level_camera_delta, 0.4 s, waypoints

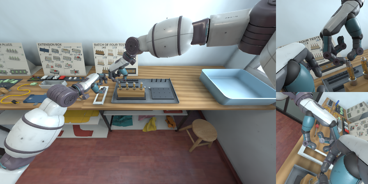R -129 391 491, 0 100 -1, -99 1 10, 0, tips 23 44 134, 27 71 136, 9 55 79. L -218 412 472, 40 80 45, -7 52 -85, 10, tips 24 -36 133, 26 -80 135, 9 -54 92. Base. Head 0 45. Camera 546, 0 71 71, 100 0 0

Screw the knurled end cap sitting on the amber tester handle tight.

R499501498501550501500t502507497i501494497m500500500 L500500500500500500500t500500500m499500500 B500500500
